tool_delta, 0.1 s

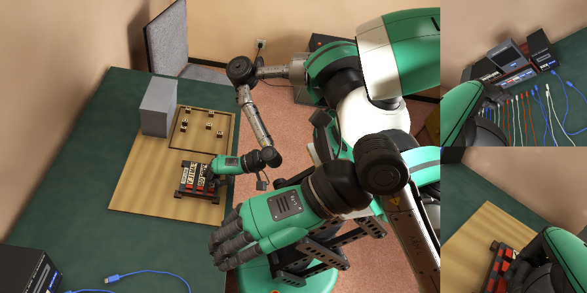R 70 839 584, -34 94 -5, -94 -33 12, 0, tips 21 44 80, 17 48 124, 6 43 74, -10 40 66, -23 39 60. L 106 452 221, 0 100 0, 98 0 19, 96, tips 15 12 123, 21 -106 124, 4 -106 125, -13 -107 122, -28 -104 102. Base. Camera 902, 9 74 67, 99 -12 0

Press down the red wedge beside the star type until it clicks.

R500490499500500500500t500500500i500500500m500500501r500500499l500499500 L500500501 B500500500
